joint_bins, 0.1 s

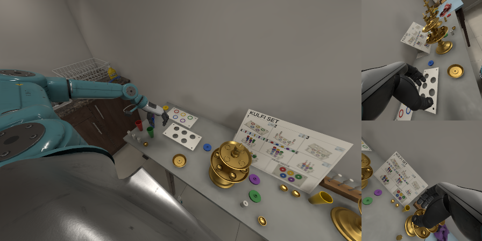R joints 65 85 -47 125 80 -72 29, 409 -354 417, 0 1 -100, 98 20 0, 30, tips 15 25 124, 24 70 125, 6 70 125. L joints 90 92 -113 105 114 -37 -51, 364 425 218, 0 0 -100, -71 71 0, 43, tips 15 -18 124, 24 -76 126, 6 -76 125. Torso joints 461. Base. Head 39 46. Camera 91 50 699, 55 44 -72, 63 -78 0

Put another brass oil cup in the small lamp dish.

128 129 128 128 128 128 128 80 128 128 128 128 128 128 128 128 128 128 128 128 129 127 128 129 114 128 128 128 128 128 128 128 128 128 128 132 125 134 128 128
